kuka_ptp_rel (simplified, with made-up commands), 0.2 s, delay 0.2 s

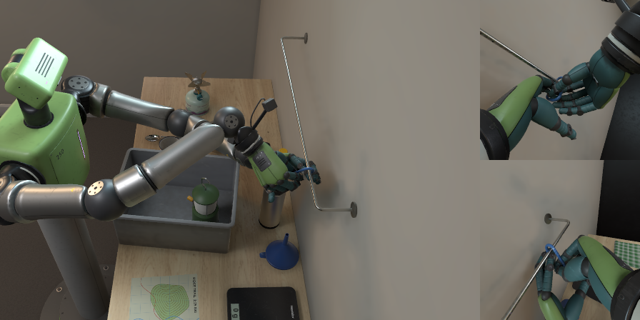R joints 115 10 -87 49 -123 79 -59, 790 -97 508, 67 35 -65, 42 -90 -6, 0, tips 12 40 124, 17 48 125, 5 48 124, -12 47 122, -28 49 109. L joints 79 4 -54 54 -139 -2 -105, 776 -118 491, 32 -95 0, -73 -25 -64, 96, tips 15 12 123, 20 -101 125, 4 -107 125, -13 -107 122, -28 -105 102. Camera 725 -843 1332, -8 68 -73, 98 18 6

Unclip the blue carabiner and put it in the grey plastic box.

R: PTP_REL {A1 0.28, A2 1.83, A3 -0.01, A4 3.63, A5 0.03, A6 1.22, A7 1.39}
L: PTP_REL {A1 -0.52, A2 0.05, A3 0.11, A4 0.18, A5 -0.12, A6 -0.23, A7 -0.22}
L: SET_index({index_x 0.6, index_y -0.9, index_z -0.1})
